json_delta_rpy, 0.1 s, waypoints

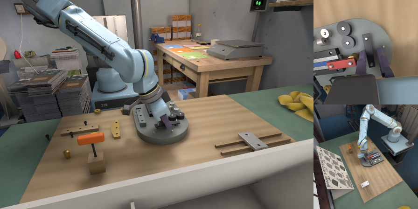R 563 168 61, 1 40 -92, 100 0 1, 24. Camera 1021 46 349, -88 19 -44, 23 97 -4

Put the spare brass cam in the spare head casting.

{"arm": {"position": {"x": -3.2, "y": -7.5, "z": 28.6}, "rotation": {"roll": -1.1, "pitch": 0.2, "yaw": -4.7}, "grip": 0.35}}
